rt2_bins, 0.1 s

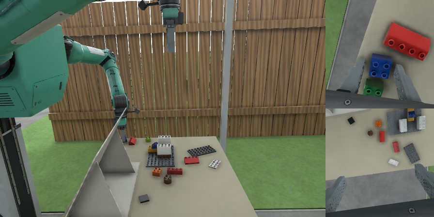R 579 7 503, 0 0 -100, 0 100 0, 110. L 317 343 23, 1 1 -100, 17 -99 0, 48. Base. Camera 548 -773 521, -1 96 -29, 100 -1 -4

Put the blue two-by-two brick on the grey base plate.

0 128 128 128 128 128 128 0 128 128 127 128 128 128 237 128 128 128
